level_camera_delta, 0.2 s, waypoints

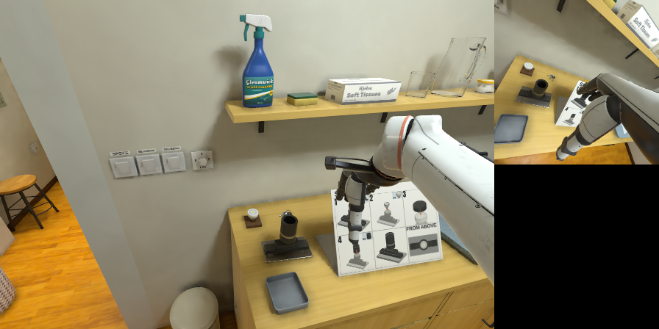R 265 399 464, 0 100 0, 20 0 98, 136, tips 21 -15 175, 30 148 177, 6 149 178, -18 150 173, -40 147 146. Base. Camera 1599, 0 48 88, 100 0 0

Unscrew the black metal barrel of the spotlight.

R500499499500500500500t500500500i500500500 B517492500
